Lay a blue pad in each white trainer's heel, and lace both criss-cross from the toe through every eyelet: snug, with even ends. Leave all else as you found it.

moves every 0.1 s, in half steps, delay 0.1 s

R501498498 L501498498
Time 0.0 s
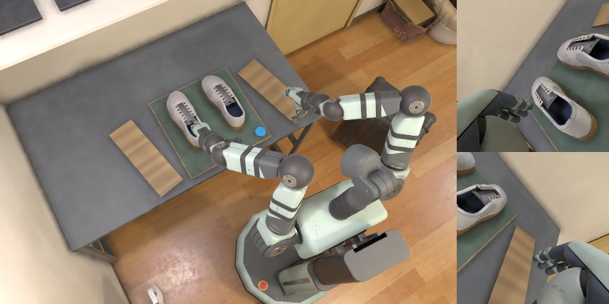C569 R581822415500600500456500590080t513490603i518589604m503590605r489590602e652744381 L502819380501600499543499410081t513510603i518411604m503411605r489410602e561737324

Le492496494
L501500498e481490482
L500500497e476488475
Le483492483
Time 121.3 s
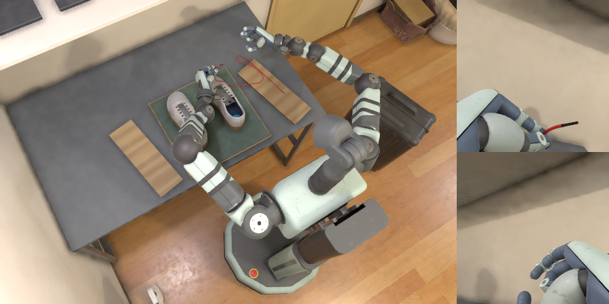C569 R535803470411531467456462582010t515523591i514556592m505536562r492534556e649806430 L511820454559526576573522436000t513466606i514457605m505463556r492465550e489771350

R504524501528478485500 L460526480485512531500
R503524500530478486500 L461524481485512531500
R501526498529476487500 L461522481485514531500
R498524496529476487500 L461524481483514530500
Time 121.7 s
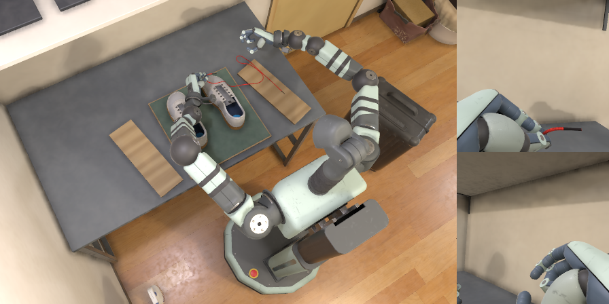C569 R536810471423550461437452561010t515523591i514556592m505536562r492534556e645802432 L501828449557549566559531426000t513466606i514457605m505463556r492465550e488768348

R495526496528478485500 L460524482485512531500
R494526495528478485500 L461524481486512530500
R494528492530478486500 L463524482485512531500
R490530490530478486500 L466522485485514531500
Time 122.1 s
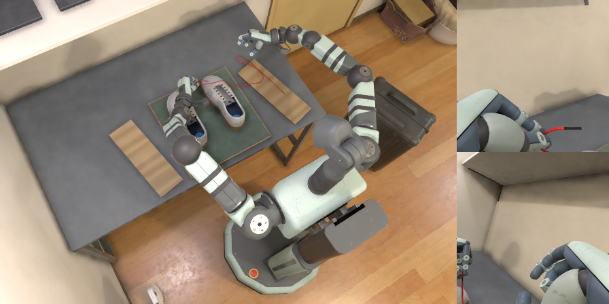C569 R535816470435566461424449540010t515523591i514556592m505536562r492534556e639797433 L493834445549568555545534417000t513466606i514457605m505463556r492465550e489766348

R488530490530478486500 L475522487485514531500
R486530489530476486500 L485522490483512530500
R485530487530476486500 L497518497485512531500
R484530484528478485500 L510516503486512530500
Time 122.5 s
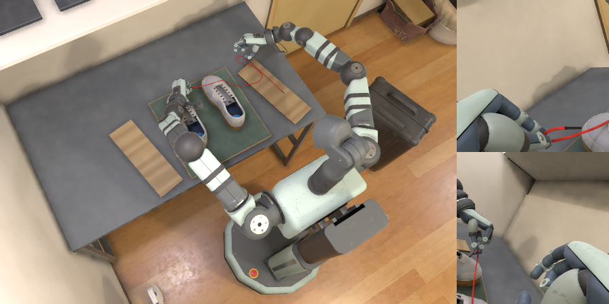C569 R533823469449579467414451515010t515523591i514556592m505536562r492534556e631792433 L486839443537583542529533410000t513466606i514457605m505463556r492465550e492765350

R484532484528478485500 L529514511485512531500
R484532484529478487500 L546512517486512530500
R484530484529478487500 L559508523486512530500
R486530486527480486500 L561506524487512525500
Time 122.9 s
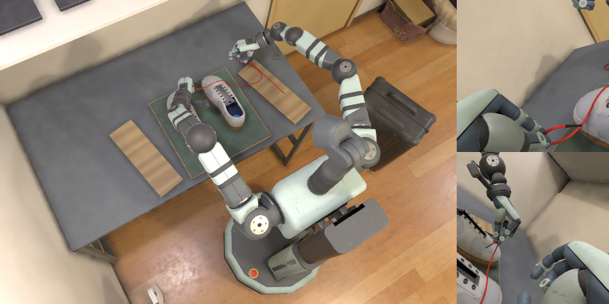C569 R530831467462590477409459491010t515523591i514556592m505536562r492534556e622788432 L491843444521593530514528405000t513466606i514457605m505463556r492465550e501762356

R489520488522484489500 L549504520489508520500
R492514491514490493500 L531502513494504513500
R495506493 L516500506498502506500
R498500496503498500500
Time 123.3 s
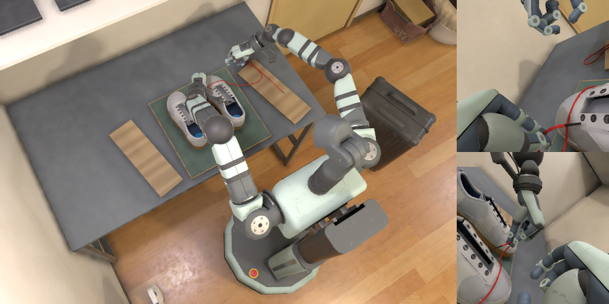C569 R528836465472595487408469475010t515523591i514556592m505536562r492534556e615786431 L500845449508597522505522403000t513466606i514457605m505463556r492465550e512760362

R501498496
hold
hold
hold
hold
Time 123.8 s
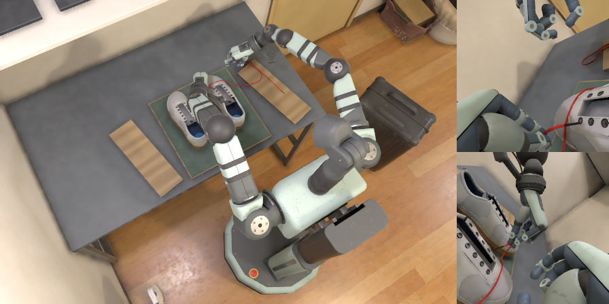C569 R528836465472595488408470474010t515523591i514556592m505536562r492534556e615786431 L501845449507597522504522402000t513466606i514457605m505463556r492465550e513760362

hold
R501500496
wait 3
L501496498501500506500
L502494501501498508500
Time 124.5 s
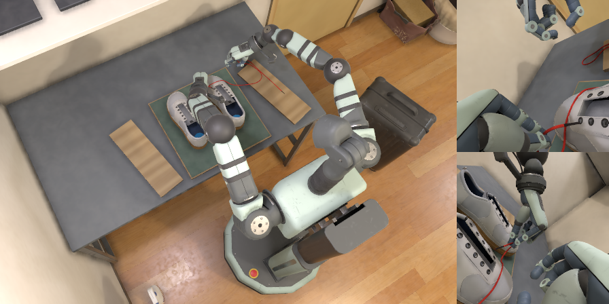C569 R528836465472595488408470474010t515523591i514556592m505536562r492534556e615786431 L501845449507597522504522402000t513466606i514457605m505463556r492465550e513760362

R503498497 L505492504501496514500
L506490505502494520500
L506492505502494523500
L503494505502494520500e524500509
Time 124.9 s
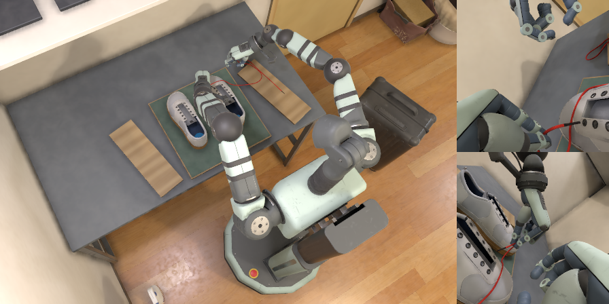C569 R528836465472595488408470474010t515523591i514556592m505536562r492534556e615786431 L501844450498597523504523403000t513466606i514457605m505463556r492465550e518758363

L503504503501496511500
L500508500501498506500e492510504
L500508497
hold
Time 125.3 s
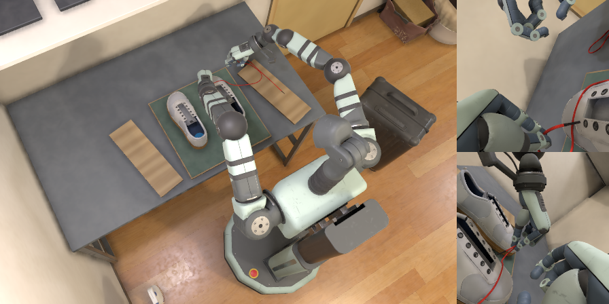C569 R528836465472595488408470474010t515523591i514556592m505536562r492534556e615786431 L501845451487596524505524403000t513466606i514457605m505463556r492465550e521758364

hold
hold
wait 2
L498502499
L498504499
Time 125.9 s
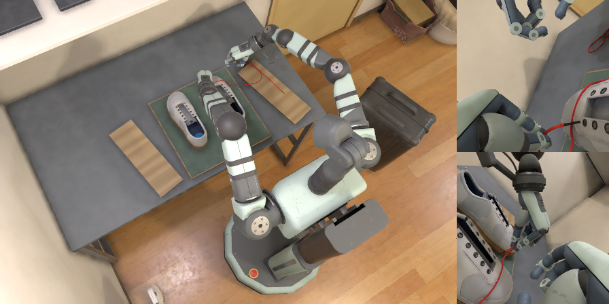C569 R528836465472595488408470474010t515523591i514556592m505536562r492534556e615786431 L501845451487596524505524403000t513466606i514457605m505463556r492465550e521758364

L497504497
L497504497
L500502497
L503502497
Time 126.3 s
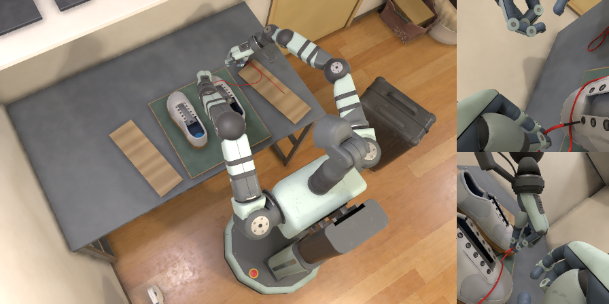C569 R528836465472595488408470474010t515523591i514556592m505536562r492534556e615786431 L501846451487596524505524403000t513466606i514457605m505463556r492465550e520759364

hold
L504502495
L505504497
L508504496
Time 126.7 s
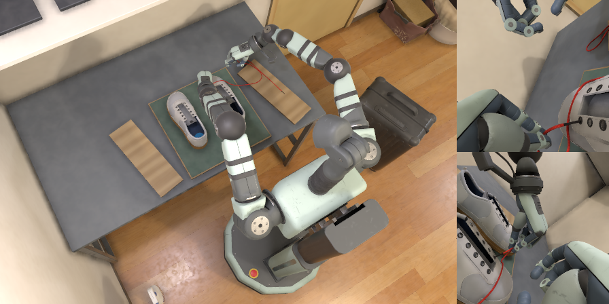C569 R528836465472595488408470474010t515523591i514556592m505536562r492534556e615786431 L501847451487596524505524403000t513466606i514457605m505463556r492465550e520759364

L508504496
L507504495
hold
hold
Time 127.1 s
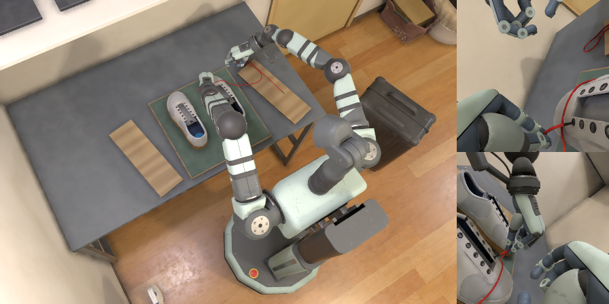C569 R528836465472595488408470474010t515523591i514556592m505536562r492534556e615786431 L503848451487596523505524403000t513466606i514457605m505463556r492465550e521760365

hold
Rt500503500i501496500 L501500498500504497500
Rt500505500i501494500 L500502500501508496500
L497506500499516492500
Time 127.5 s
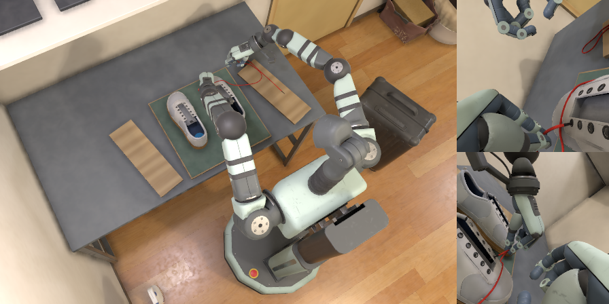C569 R528836465472595488408469474008t515524591i515554592m505536562r492534556e615786431 L503848451489597524503524403000t513466606i514457605m505463556r492465550e521760365

R499498494i500496500 L499510502498524490500
R499500489498506499500 L497512503497528487500
R501498480500512497500t500501500 L499512504499530486500
R501498467499520494500t500502500e536496507 L499510504499530486500
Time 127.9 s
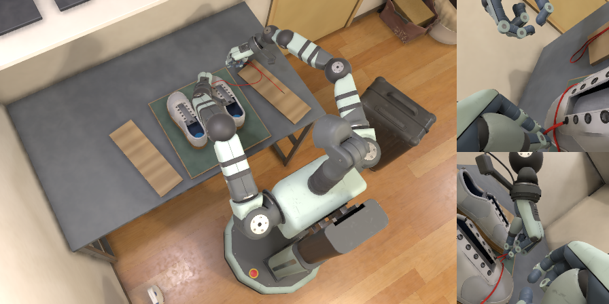C569 R528837464472595488407470477002t515528591i515549592m506536562r492534556e616786431 L503850452500597523489523403000t513466606i514457605m505463556r492465550e514764365

R500498453499528494500t500498500i500498499 L500510503500528487500
R500500443499534492500t500501499i501496498m500500499r500500499 L500508500500522490500
R500498443499536492500t500501500i500499500m500500501r500500499 L500504500499514494500
R500496443499536492500t500502500i500499500 L501500498500506497500
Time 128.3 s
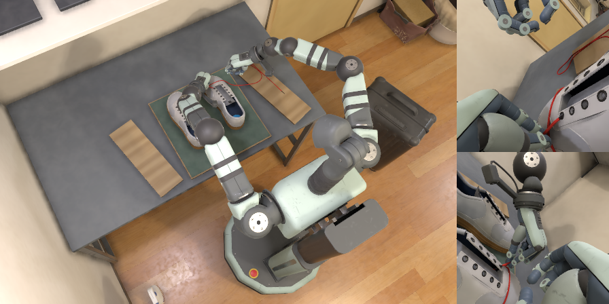C569 R528837455475597493403475496000t515528590i516547591m506536562r492534555e625784432 L503852453512597522473524407000t513466606i514457605m505463556r492465550e505773365

R500498443499538492500t500502500i500502500r500500501
R499498442499538492500i500501500r500500501
R499498442499536492500t500501500e490488497
R497500443499536492500
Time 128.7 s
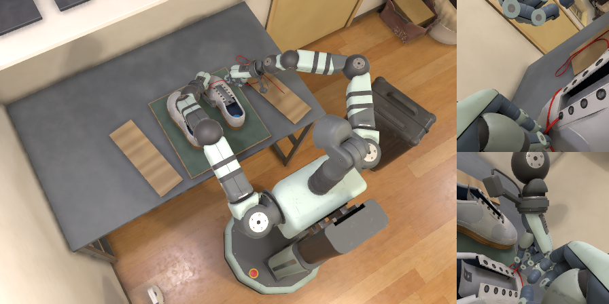C569 R528836445479598498404480520000t515530590i516548591m506536563r492534556e629780431 L503852453513597521472524407000t513466606i514457605m505463556r492465550e504775365

R499502445499536492500
R499510448499534492500
R500526453499530492500
R500542469501518496500
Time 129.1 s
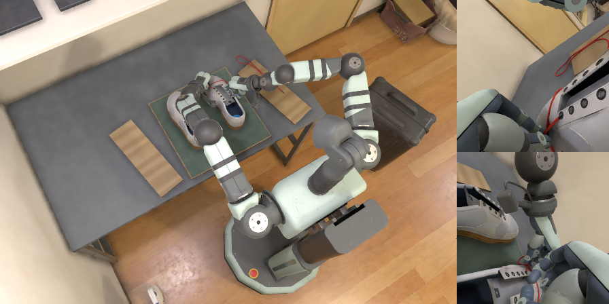C569 R527838433485599502412486546000t515531590i516548592m506536563r492534556e624776430 L503852453513597521472524407000t513466606i514457605m505463556r492465550e504775365

R501550486500508500500 L501498498
R504544493
R506534492
R506524489e496520505 L505496497
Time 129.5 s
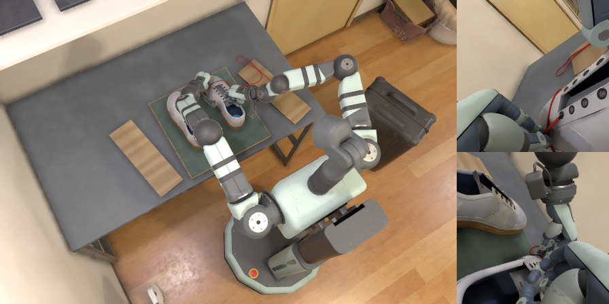C569 R528848430486599502415487551000t515531590i516548592m506536563r492534556e619779430 L503852453513597521472524407000t513466606i514457605m505463556r492465550e504775365

R505518491e499520504 L508496494
R502510494 L509496495
L509498495
hold
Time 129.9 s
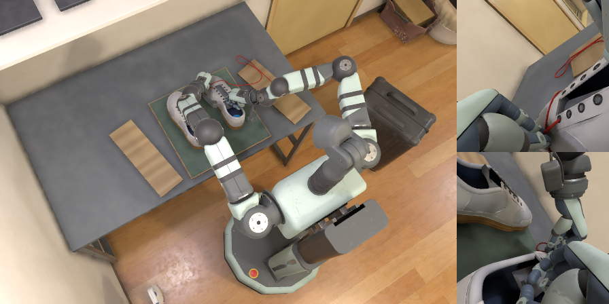C569 R528851429486599503415487551000t515531590i516548592m506536563r492534556e619782431 L505852453513597521472524407000t513466606i514457605m505463556r492465550e505774365

R501496498
R499488502
R496476505
R495464506
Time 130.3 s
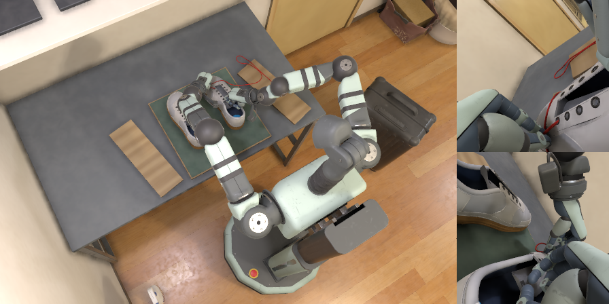C569 R528850429486599502415487551000t515531590i516548592m506536563r492534556e619782431 L505852452513597521472524407000t513466606i514457605m505463556r492465550e505773365

R496456507500498500500
R499446514500492500500
R502442525500484503500
R504458539501474506500
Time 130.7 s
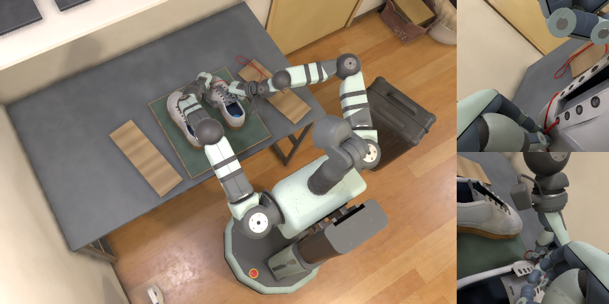C569 R527840432486599502413487548000t515531590i516548592m506536563r492534556e621777430 L505852452513597521472524407000t513466606i514457605m505463556r492465550e505773365

R505478551501466508500
R504494558502462510500
R506498559502460510500e521532509
R504498558502460510500e506530508
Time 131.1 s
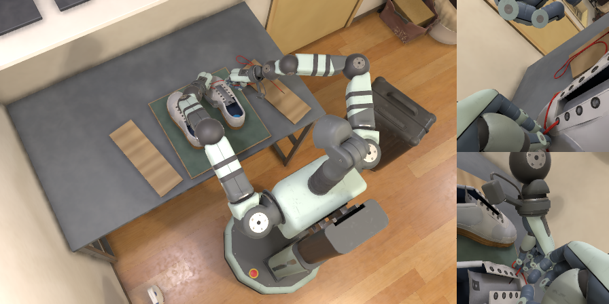C569 R528836443480598499405481525000t515531590i516548592m506536563r492534556e628778431 L505852452513597521472524407000t513466606i514457605m505463556r492465550e505773365

R504498555501462508500e493524505
R504496555501462508500
R504498555501462508500
R502498554501462508500
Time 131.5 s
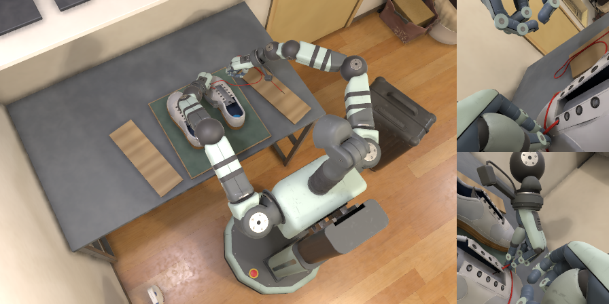C569 R529836455475597494403475499000t515531590i516548592m506536563r492534556e628783432 L505852452513597521472524407000t513466606i514457605m505463556r492465550e505773365

R502496551501464508500
R501496537502472507500
R502496523502484504500
R504496508500492503500
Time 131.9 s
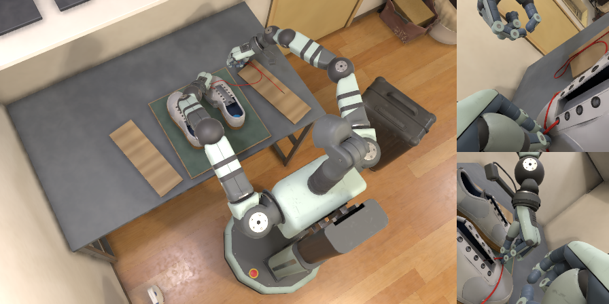C569 R529836464472595489407470478000t515531590i516548592m506536563r492534556e618785431 L505852452513597521472524407000t513466606i514457605m505463556r492465550e505773365

hold
hold
R500500497
hold
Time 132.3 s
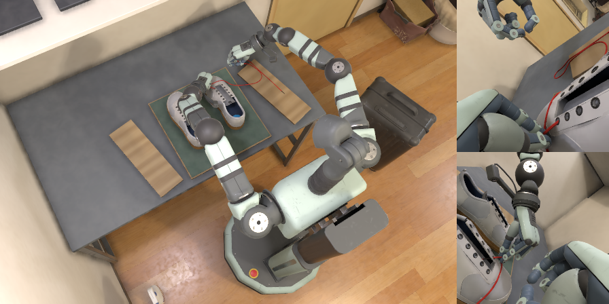C569 R529835466472595488408469474000t515531590i516548592m506536563r492534556e616786431 L505852452513597521472524407000t513466606i514457605m505463556r492465550e505773365

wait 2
Lt500494498i500503499m500500501r500500501
Lt500502499i499496500m500500504r500501504
Lt500507499i499491500m500500506r500501505
Lt500507499i499489500
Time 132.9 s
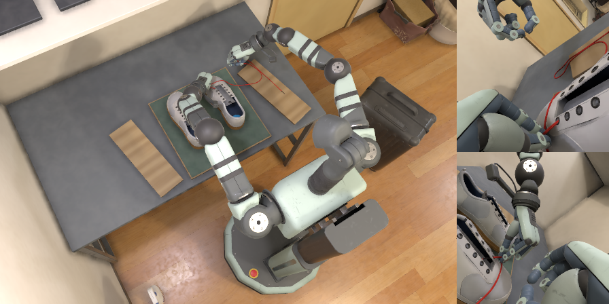C569 R529835466472595488408469475000t515531590i516548592m506536563r492534556e615786431 L505852452513597521472524407000t512467605i514457605m505463557r492465551e505773365

Lt500506499i499491499m500500503r500500503
Lt500503500i499496500
Lt500501500
hold
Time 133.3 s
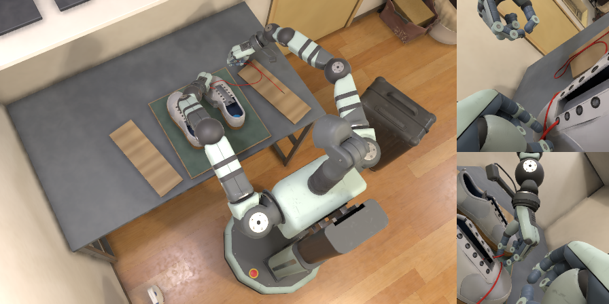C569 R529835466472595488408469475000t515531590i516548592m506536563r492534556e615786431 L505852452513597521472524407005t512473604i513448605m505463562r492466555e505773365

Le482508493
Le467512486
R501498496 L500500497e461516481
Le463518479
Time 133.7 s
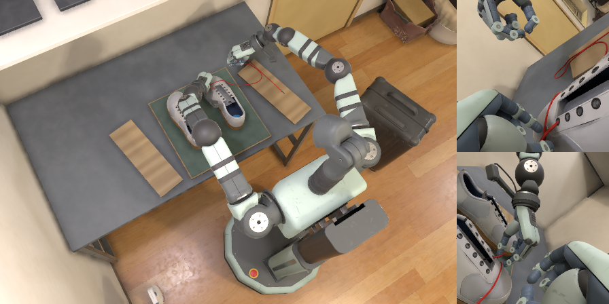C569 R529835466472595488408469475000t515531590i516548592m506536563r492534556e616786431 L505852453513597521472524407006t512474604i513448606m505463562r492466556e502773363

Le466520482
Le466524482
L501500496499500502500e468526482
L501500496e470530483
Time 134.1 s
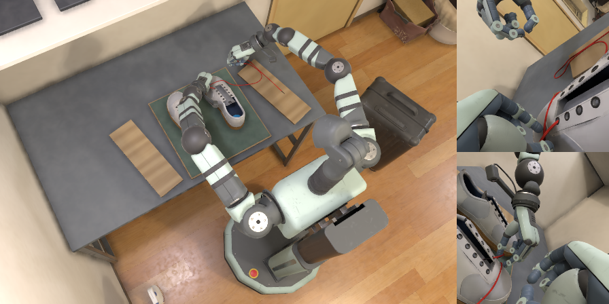C569 R529835466472595488408469475000t515531590i516548592m506536563r492534556e616786431 L505852453513597522472524407006t512474604i513448606m505463562r492466556e495776359

Le473534486
Le476534485
L500492497
L501482498e496506499
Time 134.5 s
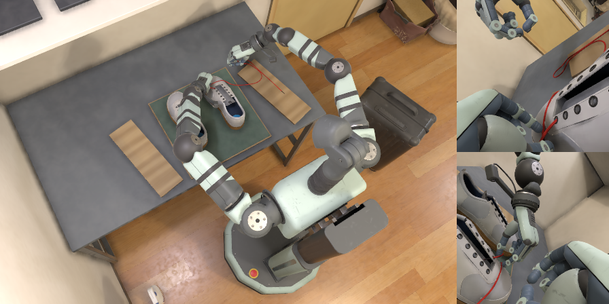C569 R529835466472595488408469475000t515531590i516548592m506536563r492534556e616786431 L505852452513597521472524407006t512474604i513448606m505463562r492466556e489782355

L504472498499496502500e501492498
L505470497499490502500e504484501
L509474495496482505500e512474505
L515482494493474505500
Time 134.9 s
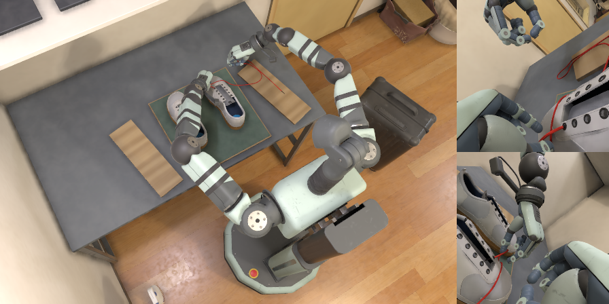C569 R529835466472595488408469475000t515531590i516548592m506536563r492534556e616786431 L505848452511597521475523406006t512474604i513448606m505463562r492466556e488780353

L521490494492468506500
L519492495491466508500
L519492495492464509500
L518494494492464509500
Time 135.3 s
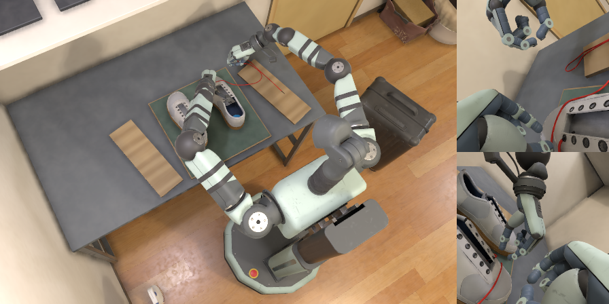C569 R529835466472595488408469475000t515531590i516548592m506536563r492534556e616786431 L508845451503599517495517402006t512474604i513448606m505463562r492466556e492773355

L518494494492464509500
L518494494491464508500
L519494495494464508500
L518494497492466509500
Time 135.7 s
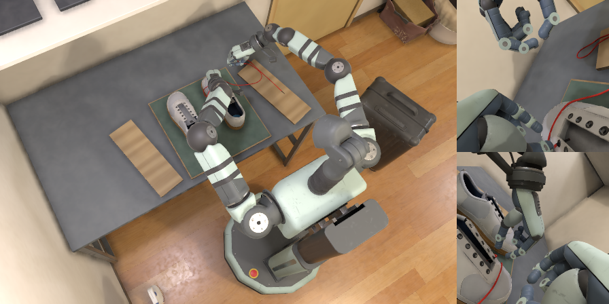C569 R529835466472595488408469475000t515531590i516548592m506536563r492534556e616786431 L512845450494599510520511403006t512474604i513448606m505463562r492466556e501769361

L517496496491466508500
L517496496492466506500
L515502494495474506500
L509508495496484505500
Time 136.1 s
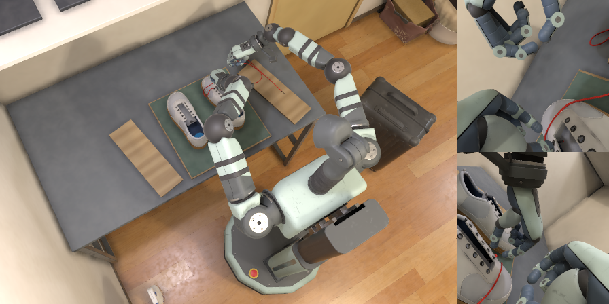C569 R529835466472595488408469475000t515531590i516548592m506536563r492534556e616786431 L515844450487599502543508410006t512474604i513448606m505463562r492466556e514769367

L502510494497492503500
hold
hold
hold
